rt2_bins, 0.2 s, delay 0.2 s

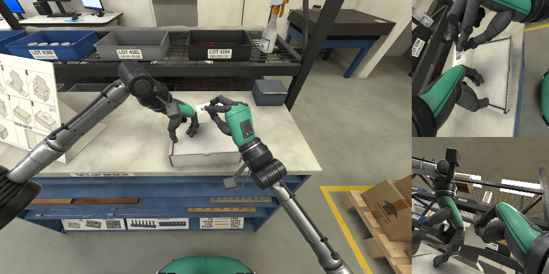R 479 -13 370, 77 60 -20, 22 4 98, 0, tips 15 40 123, 24 49 125, 6 51 125, -10 43 56, -22 41 51. L 460 71 282, -9 11 -99, -66 74 14, 38, tips 15 -20 124, 24 -73 125, 7 -73 125, -10 -40 66, -21 -40 59. Base. Head 0 42. Camera 124 0 643, 68 0 -74, 0 -100 0

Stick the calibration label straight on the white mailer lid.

0 122 129 124 128 128 122 254 128 128 128 128 128 128 128 128 128 128 128 128 128 128 128 128 129 138 128 128 128 149 128 128 128 127 128 129 127 128 128 128 128 128 128 128 128 128 128 128 128 128
